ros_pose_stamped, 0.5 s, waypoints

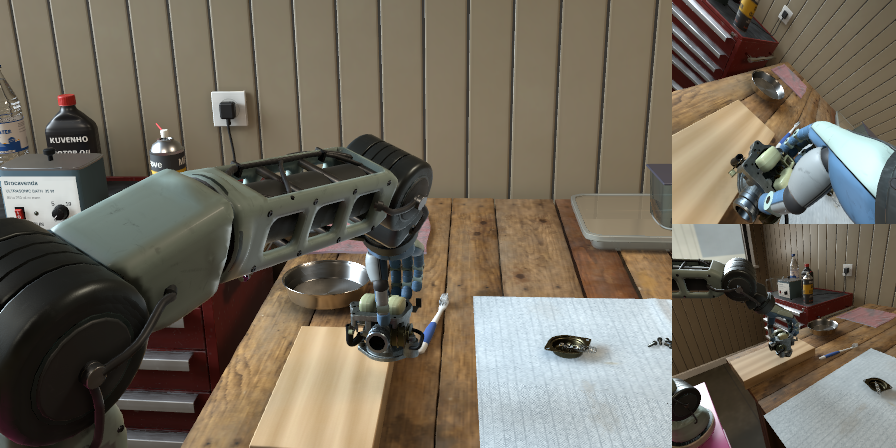R 624 -323 143, 0 -1 -100, 100 1 0, 56, tips 12 6 105, 18 73 105, 3 77 105, -10 71 102, -23 71 91. Camera -267 -422 561, 93 16 -33, 16 -99 -5
pose: {position: {x: 0.6236, y: -0.3229, z: 0.1427}, orientation: {x: 0.703, y: 0.711, z: -0.005, w: 0.005}}
gripper: {position: 0.0562}
thumb: {thumb_x: 0.0125, thumb_y: 0.0063, thumb_z: 0.1046}
index: {index_x: 0.0176, index_y: 0.0732, index_z: 0.1053}
middle: {middle_x: 0.0031, middle_y: 0.0772, middle_z: 0.1054}
ring: {ring_x: -0.0105, ring_y: 0.0713, ring_z: 0.1019}
little: {little_x: -0.0234, little_y: 0.0709, little_z: 0.0913}

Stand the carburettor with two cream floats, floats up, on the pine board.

pose: {position: {x: 0.6202, y: -0.2505, z: 0.1207}, orientation: {x: 0.702, y: 0.712, z: -0.002, w: 0.004}}
gripper: {position: 0.0415}
thumb: {thumb_x: 0.0124, thumb_y: 0.0344, thumb_z: 0.0996}
index: {index_x: 0.0169, index_y: 0.0590, index_z: 0.1044}
middle: {middle_x: 0.0039, middle_y: 0.0663, middle_z: 0.1043}
ring: {ring_x: -0.0107, ring_y: 0.0666, ring_z: 0.1023}
little: {little_x: -0.0230, little_y: 0.0713, little_z: 0.0922}
